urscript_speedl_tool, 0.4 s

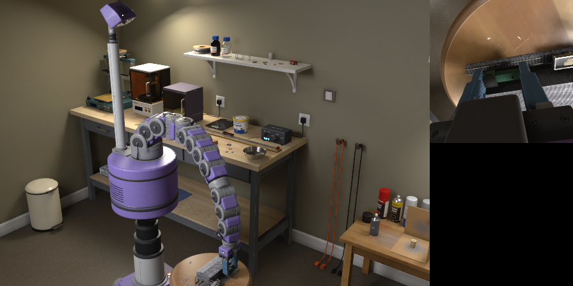R 60 1258 1724, 1 100 1, -64 2 -77, 50. Base. Camera 2040, 0 36 93, 100 1 0

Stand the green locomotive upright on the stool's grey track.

speedl(in_tool([0.002, 0.000, 0.008, 0.00, 0.00, 0.00]), a=5)
rq_move(146)
set_base([0.000, 0.000, 0.000])
